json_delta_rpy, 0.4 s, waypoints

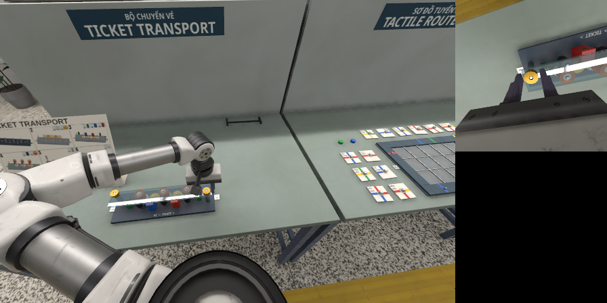R 604 24 909, -1 0 -100, 2 100 0, 35. Base. Camera 250 -10 1474, 69 -9 -72, -12 -99 0

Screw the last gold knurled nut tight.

{"arm": {"position": {"x": -1.0, "y": 0.1, "z": 14.0}, "rotation": {"roll": 0.0, "pitch": 0.0, "yaw": 0.3}}, "base": {"forward": 0.2, "left": 0.0, "turn_left": 0.0}}
